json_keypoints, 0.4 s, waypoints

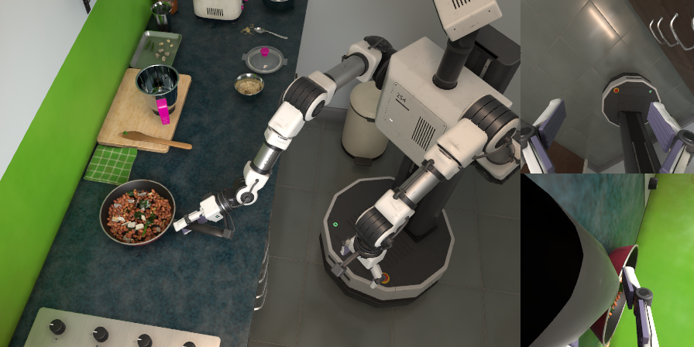R 836 -186 41, 88 -24 -42, 43 2 90, 38. L 563 248 188, 0 0 -100, 0 -100 0, 96. Camera 1074 529 1384, -33 -45 -83, -81 58 0
{"right": {"points": [730.4, -157.4, 90.4, 823.3, -186.5, 14.6, 848.2, -185.1, 66.4]}, "left": {"points": [563.4, 248.4, 308.3, 563.2, 190.4, 188.3, 563.2, 306.4, 188.4]}}

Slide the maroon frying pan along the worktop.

{"right": {"points": [731.1, -160.0, 62.5, 842.3, -182.0, 13.8, 849.4, -194.5, 69.4]}, "left": {"points": [563.2, 248.2, 308.3, 563.2, 190.3, 188.3, 563.2, 306.3, 188.4]}}
